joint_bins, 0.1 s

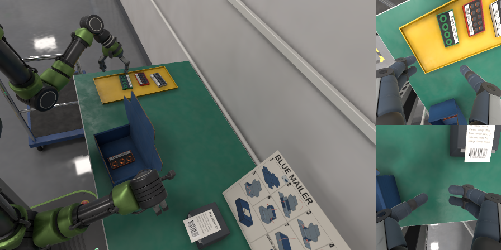R joints 11 -12 130 37 -108 87, 411 -232 136, 25 -13 -96, 1 -99 13, 36, tips 0 -27 129, 12 26 131, -12 26 131. L joints 36 6 114 34 -96 124, 470 436 156, 4 7 -100, 87 -48 0, 86, tips 0 52 145, 12 -51 147, -12 -51 146. Torso joints 646. Base. Camera 251 -494 913, 40 50 -76, 88 -45 16

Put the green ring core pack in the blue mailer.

128 128 128 128 128 128 73 128 128 128 128 128 128 128 128 128 125 131 112 119 149 137 174 128 128 128 128 128 128 128 128 128 128 128 128 128
